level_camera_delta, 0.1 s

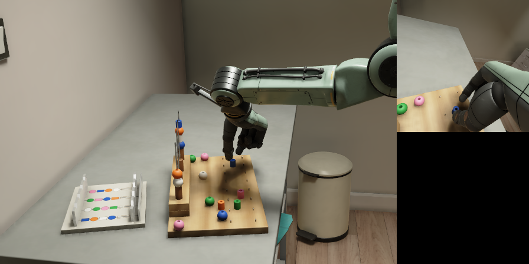R 68 506 1197, -23 95 20, 68 1 73, 10, tips 20 36 148, 21 77 150, 8 52 89, -13 48 80. Camera 567, -2 35 94, 100 5 0

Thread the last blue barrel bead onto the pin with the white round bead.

R498501501501501500501t499500500i499500499m500501499r499500500
